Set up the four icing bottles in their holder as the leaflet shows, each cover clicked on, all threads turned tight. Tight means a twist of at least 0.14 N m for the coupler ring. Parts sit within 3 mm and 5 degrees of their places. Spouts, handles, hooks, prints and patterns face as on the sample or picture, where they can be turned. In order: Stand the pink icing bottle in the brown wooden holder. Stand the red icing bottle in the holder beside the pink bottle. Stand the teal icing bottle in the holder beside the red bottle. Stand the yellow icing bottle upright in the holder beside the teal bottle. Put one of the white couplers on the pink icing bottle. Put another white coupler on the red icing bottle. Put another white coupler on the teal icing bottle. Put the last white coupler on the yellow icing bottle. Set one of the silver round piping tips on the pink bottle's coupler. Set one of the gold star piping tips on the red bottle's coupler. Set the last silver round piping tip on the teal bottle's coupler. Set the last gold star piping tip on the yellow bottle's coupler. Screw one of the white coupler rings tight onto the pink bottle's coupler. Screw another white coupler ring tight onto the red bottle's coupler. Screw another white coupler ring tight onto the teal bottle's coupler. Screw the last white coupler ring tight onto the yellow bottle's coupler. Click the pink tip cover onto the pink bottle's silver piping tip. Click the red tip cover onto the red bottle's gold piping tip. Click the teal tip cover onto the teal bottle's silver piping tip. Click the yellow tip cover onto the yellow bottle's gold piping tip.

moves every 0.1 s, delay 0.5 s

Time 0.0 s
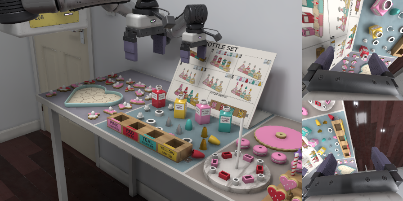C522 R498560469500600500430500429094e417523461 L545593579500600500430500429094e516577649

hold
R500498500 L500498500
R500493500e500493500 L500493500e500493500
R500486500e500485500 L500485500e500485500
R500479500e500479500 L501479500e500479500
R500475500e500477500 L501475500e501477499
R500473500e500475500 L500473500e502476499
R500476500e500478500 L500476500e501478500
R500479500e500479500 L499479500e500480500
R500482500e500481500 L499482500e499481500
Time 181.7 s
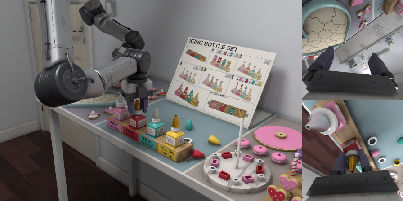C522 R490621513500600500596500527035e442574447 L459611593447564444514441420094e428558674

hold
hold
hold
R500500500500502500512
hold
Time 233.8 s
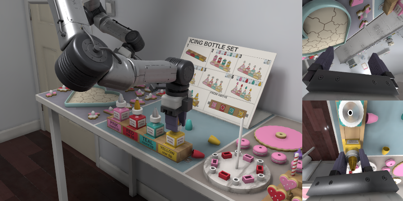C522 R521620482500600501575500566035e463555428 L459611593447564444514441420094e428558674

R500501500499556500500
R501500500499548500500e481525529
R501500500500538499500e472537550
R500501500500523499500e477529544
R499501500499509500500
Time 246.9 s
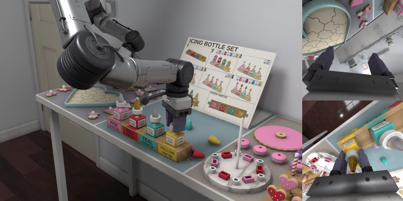C522 R521621482500600500469500595035e466552426 L459611593447564444514441420094e428558674

R500500500499556500500
R500500500499556500500
R500500499500554500500
R500500499500551500500
R500500500500546500500
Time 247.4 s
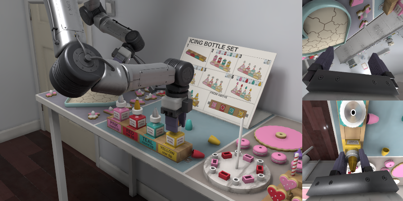C522 R521621482500600501573500569035e458561432 L459611593447564444514441420094e428558674

R500500500499538500500
R500500500500530500500
R500500499500523500500
R500500499500518500500
R501500500500510500500
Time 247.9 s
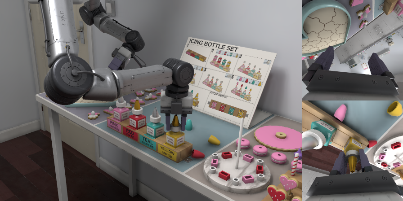C522 R521621482500600500597500477035e450570441 L459611593447564444514441420094e428558674

hold
hold
R501500500500506500500
R501500500500511500500
R501500500500513500500
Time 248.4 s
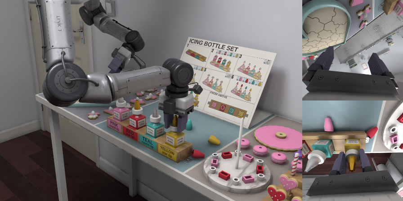C522 R521621481500600500579500439036e448573446 L459611593447564444514441420094e428558674

R501500500500512500500
R501500500500508500500
hold
hold
R500500500500505500500
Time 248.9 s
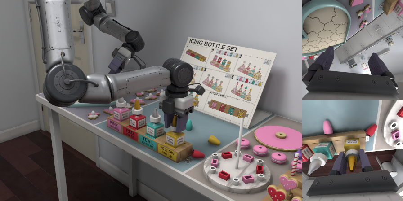C522 R521621482500600500572500430035e447574448 L459611593447564444514441420094e428558674

R500500500500510500500
R501500500500513500500
R500500499500513500500
R500500499500509500500
hold
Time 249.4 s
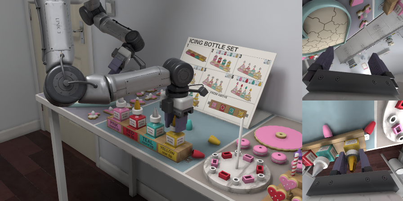C522 R521621482500600500565500424034e446575450 L459611593447564444514441420094e428558674

hold
R501500499500502500511
hold
hold
hold
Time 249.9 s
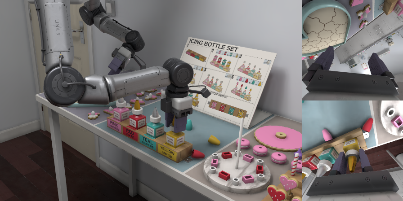C522 R521621482500600500553500415035e445576452 L459611593447564444514441420094e428558674

R500500500
hold
R500498501500499500500
R500491500500491499500
R500482500500481499500
R500474500501467499500
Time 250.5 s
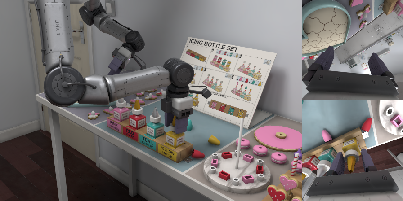C522 R521621481500600500551500414046e445577452 L459611593447564444514441420094e428558674

R501470503502456499500
R502474510502451499500
R503481518502449500500
R503489524502448500500
R503495525502447500500
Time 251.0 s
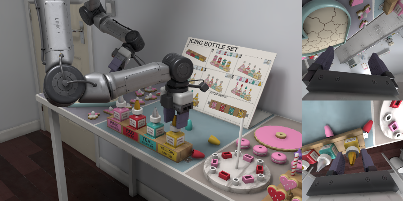C522 R521614482501600501573500432046e447573446 L459611593447564444514441420094e428558674

R503499526503448501500
R503502525503448501500
R503505524502448501500
R501509522502448501500
R500515519501448502500
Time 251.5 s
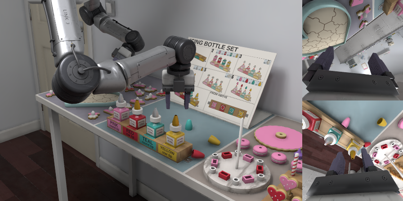C522 R522605490500600504600500510046e457566439 L459611593447564444514441420094e428558674

R498519515501448502500
R497523512501447502500
R496527508500448502500
R494532504500449502500
R493535502500451502500
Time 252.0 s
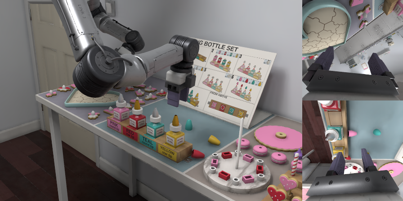C522 R523609503492600503540500592046e473562441 L459611593447564444514441420094e428558674

R493534499499465501500 L500500500
R494530498499481501500
R496519498500492500500
R499508499
hold
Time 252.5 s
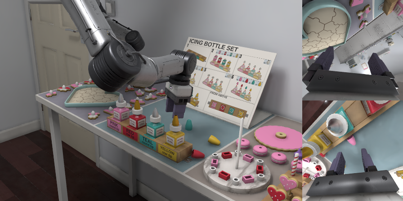C522 R521625507489599493449500586046e481560445 L459611593447564444514441420094e428558674

R500500500
hold
hold
hold
R500511500500500501496
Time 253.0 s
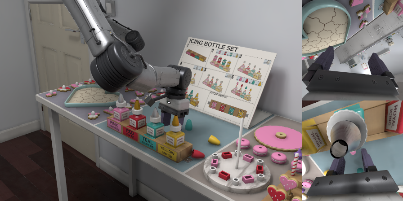C522 R519634506490599491434500575046e481561447 L459611593447564444514441420094e428558674

R500521500
R500522500
R500517500
R500510500
hold
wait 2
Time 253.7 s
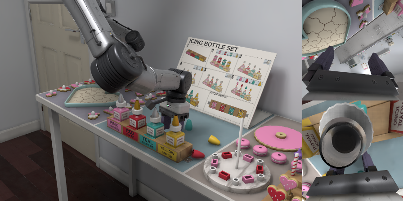C522 R519639506489599491434500575042e481563449 L459611593447564444514441420094e428558674

hold
hold
R500500500500501500475
hold
hold
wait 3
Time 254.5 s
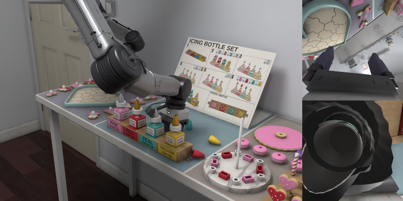C522 R519643506489599491434500575042e480564450 L459611593447564444514441420094e428558674

hold
hold
R501494500501499499500
R501483502502498498500
R501470507510494494500
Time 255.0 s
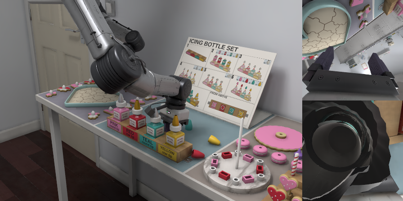C522 R519643506489599491435500576026e480564450 L459611593447564444514441420094e428558674

R500459517523487488500
R498451523533482482500
R496446526537480477500
R494445525538482474500
R491446523538485473500
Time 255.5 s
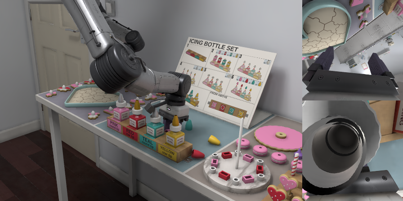C522 R520636508494600497431498573026e479561446 L459611593447564444514441420094e428558674

R483450521538489473500
R472455520538494474500
R462465518537499476500
R452481514536506479500e462506496
R445497509533512483500e460516506
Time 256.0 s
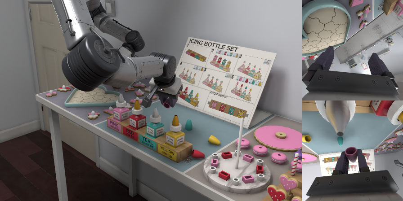C522 R517608520523577559410495542026e465552426 L459611593447564444514441420094e428558674

R443512505527518487500e457524516
R447520502521521491500e455527523
R456522501513519495500
R468517501507514498500
R484510500503508500500
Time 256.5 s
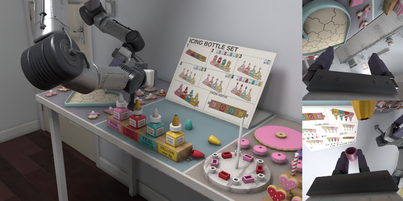C522 R496594528546512588411506546026e446552420 L459611593447564444514441420094e428558674

R495504500
R499501500
hold
hold
hold
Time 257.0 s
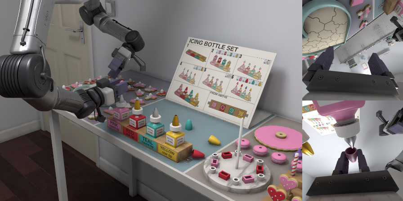C522 R476602529570489571429500570026e427562430 L459611593447564444514441420094e428558674

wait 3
R500506500500501500500
R500512499501501499500
R499515499
R499513499500500500500
R500508499
